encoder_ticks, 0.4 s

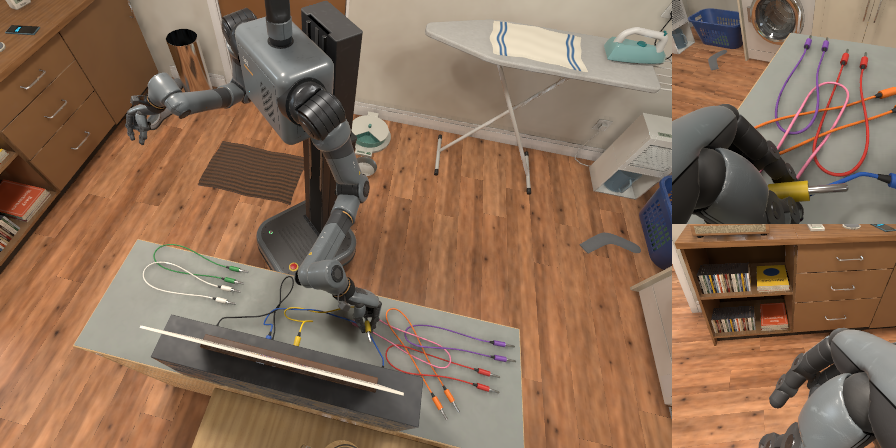R joints -6 21 -19 135 -14 -96 104, 484 -254 169, 46 30 -83, 32 -93 -16, 11, tips 17 27 124, 25 65 125, 6 44 75, -13 40 67. L joints -20 12 34 109 -21 -99 142, 185 662 70, 24 52 -82, 97 -20 16, 0, tips 16 -36 124, 24 -52 125, 6 -45 65, -13 -42 58. Torso joints 714. Base. Camera 456 823 1076, -32 -41 -85, -83 56 5
1978,2286,1827,3579,1884,956,3233,11,17,27,124,25,65,125,6,44,75,-13,40,67,1823,2185,2440,3291,1813,921,3662,0,16,-36,124,24,-52,125,6,-45,65,-13,-42,58,714,0,0,2048

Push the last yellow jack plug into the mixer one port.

1978,2286,1828,3579,1884,957,3233,11,17,26,124,25,65,125,6,44,74,-13,40,67,1823,2184,2440,3294,1812,918,3662,0,18,-44,121,24,-45,122,6,-45,66,-13,-41,57,714,0,0,2048
